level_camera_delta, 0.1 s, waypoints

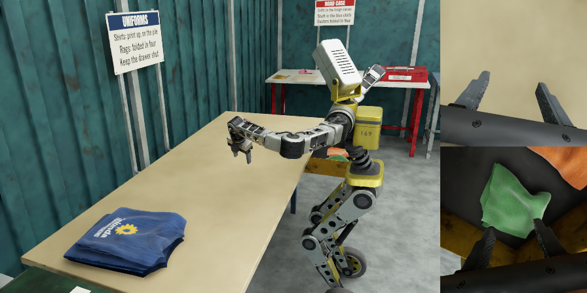R 690 842 2024, -8 97 -25, 89 18 43, 59. L 70 670 1518, 12 91 39, 73 19 -66, 70. Base. Camera 1620, -2 37 93, 100 5 0

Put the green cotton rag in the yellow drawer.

R500507506508481505495 L500500501 B500500500
